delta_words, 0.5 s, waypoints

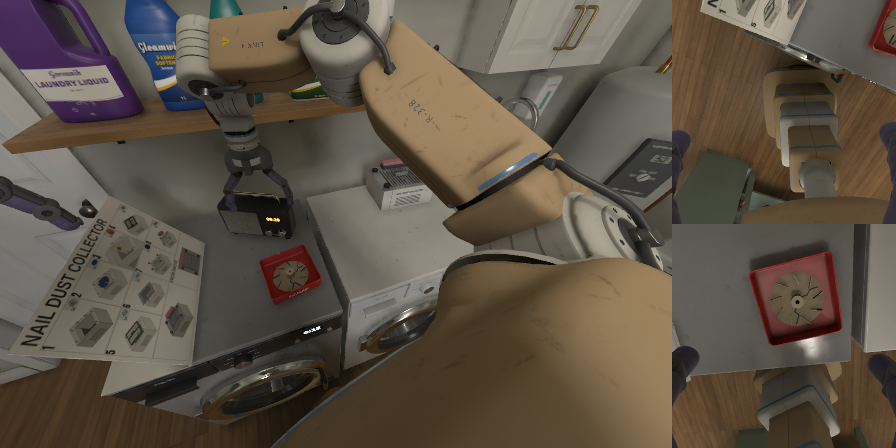R -178 342 421, 0 100 0, 98 0 19, 118, tips 0 -67 146, 0 67 146. L -338 160 120, 0 100 0, 71 0 71, 126, tips 0 75 146, 0 -74 147. Base. Head -45 44. Camera 646, 0 70 72, 100 0 0

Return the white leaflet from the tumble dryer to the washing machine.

R left 1 tipaway 0 close 1t500500500i500500500 L left 2 tipaway 0 B571645481
